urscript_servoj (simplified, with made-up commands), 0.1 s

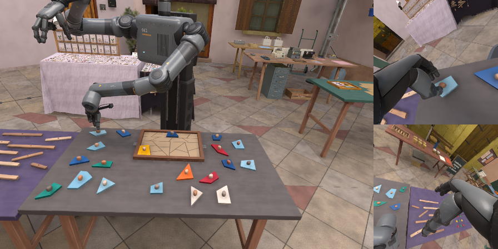R joints 52 73 -21 130 70 -98 58, 526 -209 527, 0 0 -100, 100 0 0, 96, tips 17 -13 122, 29 106 123, 6 107 125, -13 40 67. L joints 53 0 -75 63 84 -56 -62, 403 -206 56, 0 0 -100, 52 85 0, 27, tips 16 -25 123, 25 -68 125, 6 -68 124, -13 -40 66. Torso joints 707. Base. Camera 1073 706 674, -77 -40 -49, -49 87 6
right: servoj([0.9036, 1.2676, -0.3628, 2.2656, 1.2276, -1.7046, 1.0182])
right: rq_move(0)
right: set_thumb([0.017, -0.013, 0.122])
right: set_index([0.029, 0.106, 0.123])
right: set_middle([0.006, 0.107, 0.125])
right: set_ring([-0.013, 0.040, 0.067])
left: servoj([0.9284, 0.0045, -1.3078, 1.1017, 1.4740, -0.9822, -1.0768])
left: rq_move(184)
left: set_thumb([0.016, -0.025, 0.123])
left: set_index([0.025, -0.068, 0.125])
left: set_middle([0.006, -0.068, 0.124])
left: set_ring([-0.013, -0.040, 0.066])
set_torso([0.707])
set_base([0.000, 0.000, 0.0000])

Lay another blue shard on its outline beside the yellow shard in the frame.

right: servoj([0.9049, 1.2669, -0.3639, 2.2650, 1.2273, -1.7051, 1.0185])
right: set_ring([-0.013, 0.040, 0.068])
left: servoj([0.9233, -0.0051, -1.3079, 1.0795, 1.4756, -0.9774, -1.0921])
left: rq_move(200)
left: set_thumb([0.016, -0.029, 0.123])
left: set_index([0.025, -0.064, 0.125])
left: set_middle([0.006, -0.065, 0.124])
set_base([0.000, 0.000, -0.0001])
